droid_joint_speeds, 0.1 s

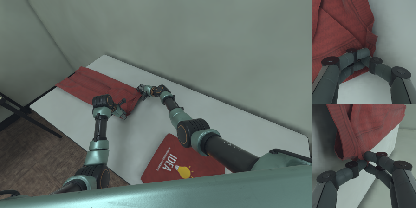R joints 38 -14 37 42 -35 -73, 720 46 51, 60 60 -53, 30 45 84, 0, tips 0 -4 141, 12 8 145, -12 7 144. L joints 14 -5 88 7 -87 36, 553 161 19, 26 -20 -95, -81 -58 -10, 0, tips 0 4 142, 12 1 142, -12 -5 143. Torso joints 718. Base. Head -6 54. Camera 125 -7 710, 58 -6 -81, -10 -100 0

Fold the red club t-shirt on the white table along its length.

[-0.02, 0.00, 0.05, -0.02, -0.02, 0.02, 1.00, 0.000, 0.000, 0.000, 0.000, 0.000, 0.000, 0.000, 0.000, 0.000, 0.02, -0.02, 0.12, -0.02, -0.14, 0.02, 1.00, 0.000, 0.000, 0.000, 0.000, 0.000, 0.000, 0.000, 0.000, 0.000, 0.000, 0.000, 0.000, 0.00, 0.00, 0.00]
